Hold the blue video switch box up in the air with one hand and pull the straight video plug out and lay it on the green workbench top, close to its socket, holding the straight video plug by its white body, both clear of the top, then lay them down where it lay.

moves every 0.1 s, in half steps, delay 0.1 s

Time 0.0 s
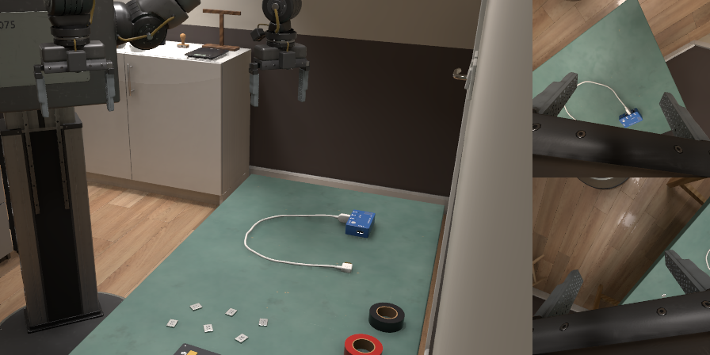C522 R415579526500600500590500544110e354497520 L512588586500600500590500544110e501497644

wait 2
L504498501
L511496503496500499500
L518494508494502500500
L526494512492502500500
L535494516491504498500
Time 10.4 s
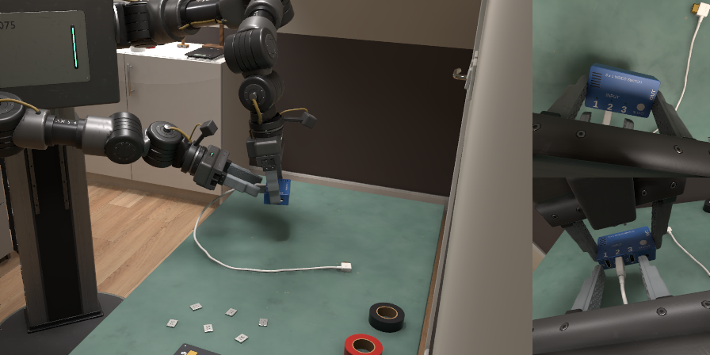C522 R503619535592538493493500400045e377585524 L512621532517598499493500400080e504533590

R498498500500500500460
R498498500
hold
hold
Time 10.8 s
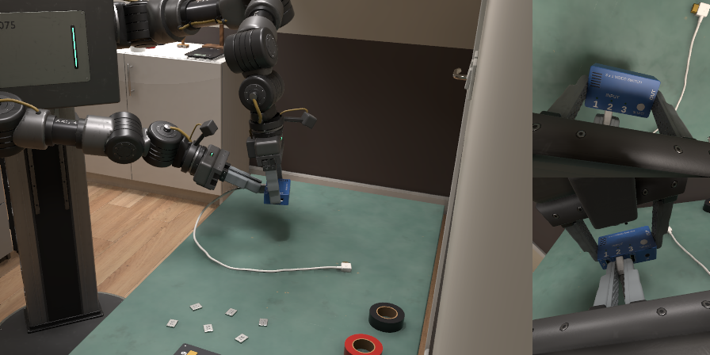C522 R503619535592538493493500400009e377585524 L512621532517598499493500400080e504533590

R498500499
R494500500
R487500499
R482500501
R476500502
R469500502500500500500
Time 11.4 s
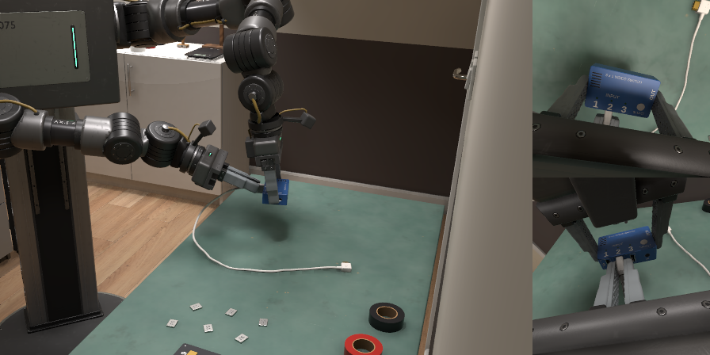C522 R502619535593537493493500400009e376586523 L511621532516599499493500400080e504533590

R466502503
R462502504
R464502503
hold
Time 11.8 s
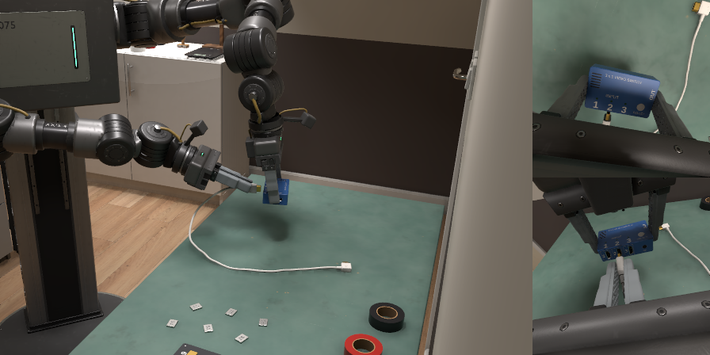C522 R497619535593537493492500400009e372587519 L512621532517599499493500400079e504533590

hold
hold
hold
L509502504500502500500
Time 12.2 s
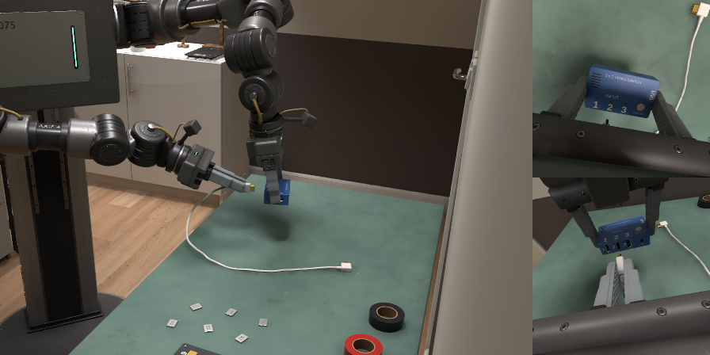C522 R495619536593537493493500400009e371587518 L512621532517598499493500400079e504533590

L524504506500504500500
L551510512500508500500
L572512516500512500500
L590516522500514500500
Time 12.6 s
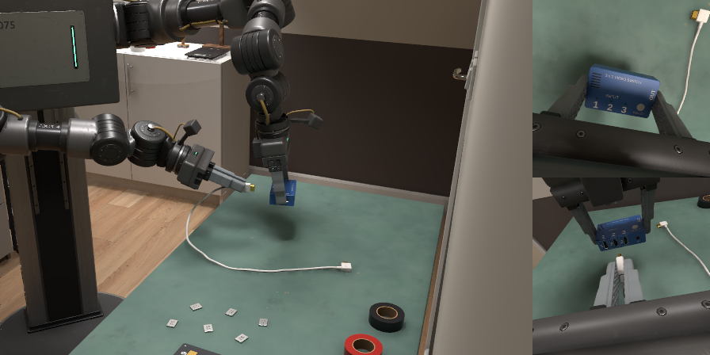C522 R495619536593537493493500400009e371587518 L517622533517598498490500400079e505534591

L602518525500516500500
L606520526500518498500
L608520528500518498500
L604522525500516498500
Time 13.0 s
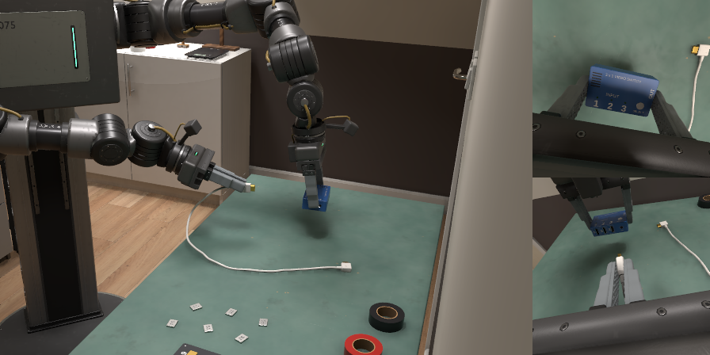C522 R495619536593537493493500400009e371587518 L536626538516599497480500402079e508537595

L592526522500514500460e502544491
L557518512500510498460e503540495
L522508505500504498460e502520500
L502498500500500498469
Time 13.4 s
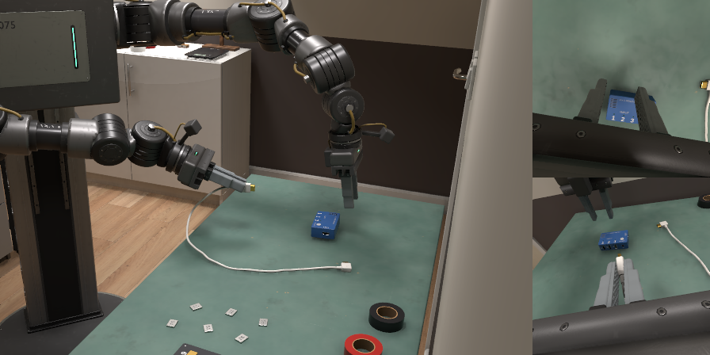C522 R495619536592537493493500400009e371587518 L553630542516599495470500404031e509545594

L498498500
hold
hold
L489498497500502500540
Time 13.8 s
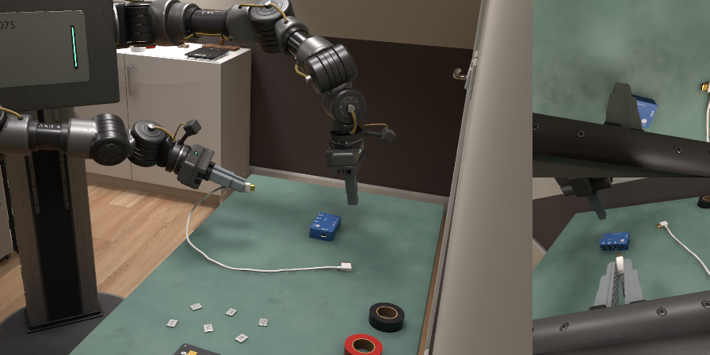C522 R495619536593537493493500400009e371587518 L554630542517598495470500404000e509545594

L471494493500502500540
L447488487500504500540
L431486483500506500540
L438486483500506500540
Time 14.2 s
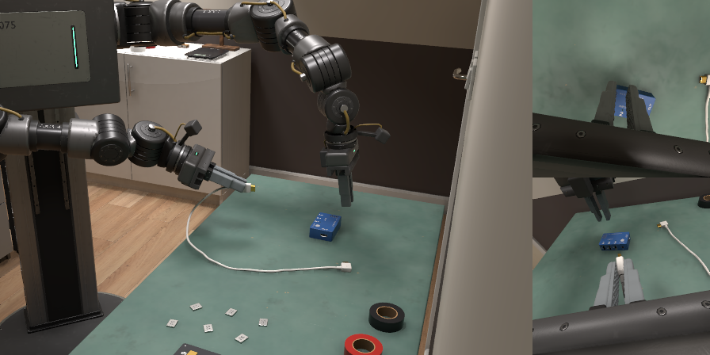C522 R495619536593537493493500400009e371587518 L549629541517598495469500405022e509544596

L455492487500504500540
L478496493500502502540
L491500498500500502540
L498498500500500500530
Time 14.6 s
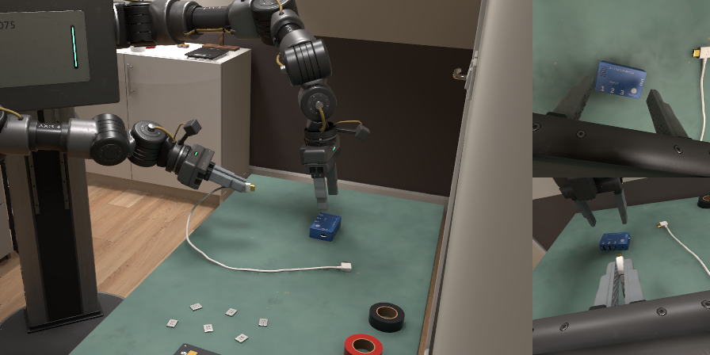C522 R495619536593537493493500400009e371587518 L540627538517598494466500406080e510541597

hold
hold
hold
L500510500
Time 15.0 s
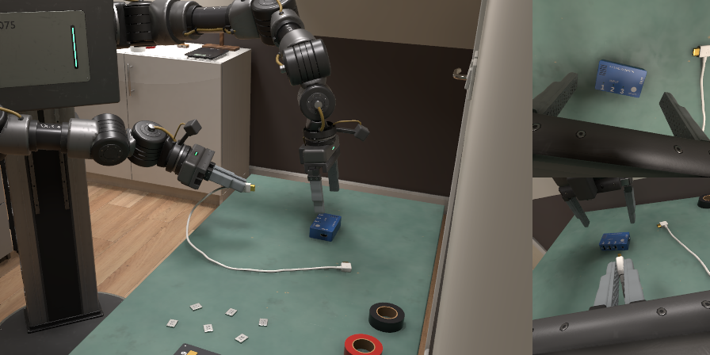C522 R495619536593537493493500400009e371587518 L539627538517598494466500406110e510541597

L500524500499500502500
L499542502
L499554502
L500558502
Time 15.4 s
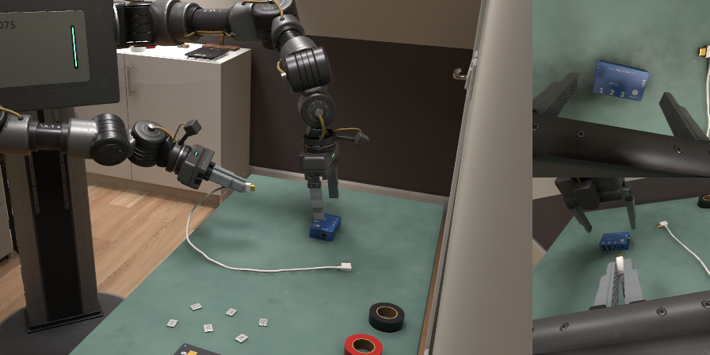C522 R495619536593537493493500400009e371587518 L539633538516599494466500406110e510544597

L500552500
L500540500
L498528500
L498514500
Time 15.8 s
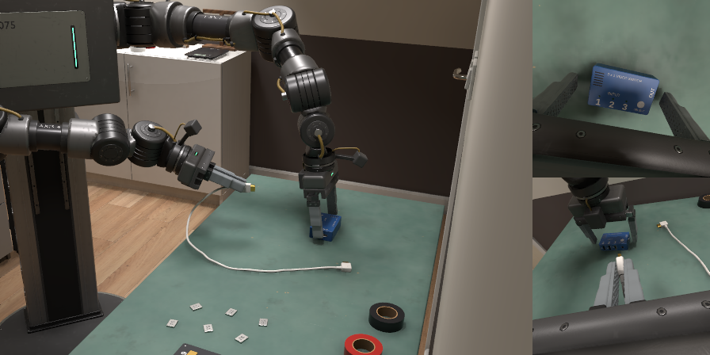C522 R495619536593537493493500400009e371587518 L539642538516599494466500406110e510550596

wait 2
L500500500500500500460
L500500500500500500460
L500500500500500500460
hold
